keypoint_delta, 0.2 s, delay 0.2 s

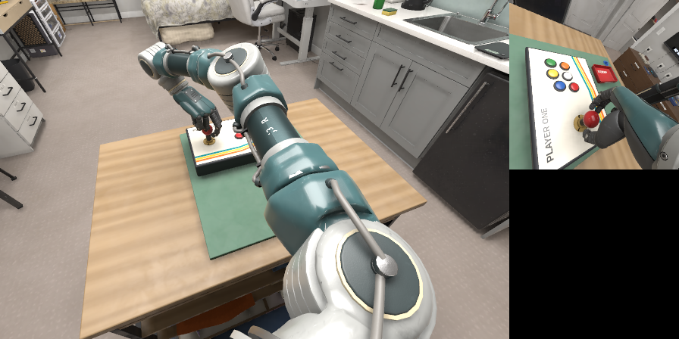R -148 441 574, 0 100 0, 91 0 -42, 41, tips 15 19 124, 24 74 125, 6 75 126, -10 40 66, -22 39 59. Head -56 47. Camera 556, 0 74 68, 100 0 0

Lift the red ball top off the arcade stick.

R500499500505500498497500502t500504500i500496500m500496500r500500500l500500500
